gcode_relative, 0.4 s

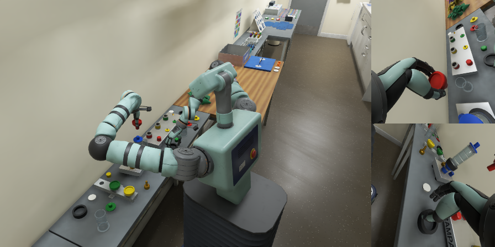R 398 -80 854, 0 0 -100, 37 93 0, 40, tips 13 13 104, 18 65 105, 4 66 105. L 530 55 1029, -1 0 -100, -74 68 1, 43, tips 12 -11 105, 18 -67 106, 3 -67 105. Base. Camera -326 794 1764, 49 -67 -56, -80 -60 2

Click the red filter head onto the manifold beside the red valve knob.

T1 G91 G1 X0.0 Y0.0 Z0.0 A0.0 B0.0 C0.0 S40.4
T2 G91 G1 X26.0 Y-74.6 Z-53.7 A0.2 B0.0 C3.9 S28.9
